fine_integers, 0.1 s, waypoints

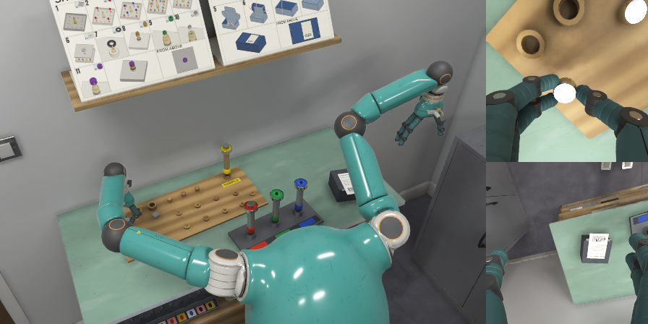R 341 -490 405, 0 0 -100, 0 100 0, 126, tips 0 -75 146, 12 74 147, -12 74 147. L 549 491 69, 1 0 -100, -48 -88 0, 17, tips 0 17 145, 12 -16 147, -12 -17 146. Base. Camera -671 374 1376, 72 -19 -67, -26 -96 -1
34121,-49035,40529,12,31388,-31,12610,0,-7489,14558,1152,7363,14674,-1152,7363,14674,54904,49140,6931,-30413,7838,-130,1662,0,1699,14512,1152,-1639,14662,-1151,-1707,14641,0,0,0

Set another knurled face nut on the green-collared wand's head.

34168,-49053,40480,-5,31417,-6,12610,0,-7487,14560,1151,7360,14675,-1152,7360,14675,53449,42790,9939,-31405,1328,-57,217,0,169,13916,1151,-500,14235,-1151,-593,14217,-4,-22,-3
